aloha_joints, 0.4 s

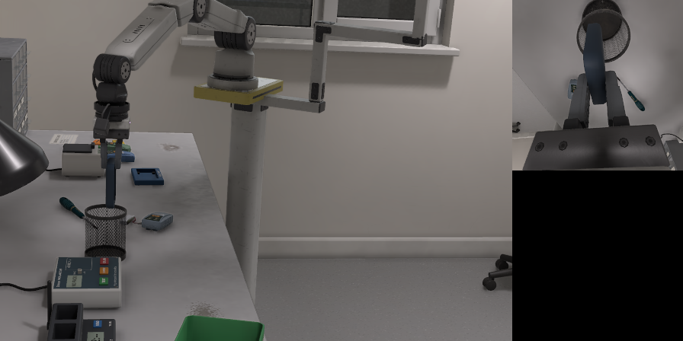R joints -1 69 43 0 68 -27, 744 15 204, 0 0 -100, 47 -88 0, 16. Camera 2176 880 666, -90 -35 -27, -37 93 6
[-0.024, 1.203, 0.758, -0.001, 1.182, -0.463, 0.23]

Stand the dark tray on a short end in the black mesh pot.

[-0.010, 1.225, 0.730, 0.001, 1.186, -0.477, 0.18]
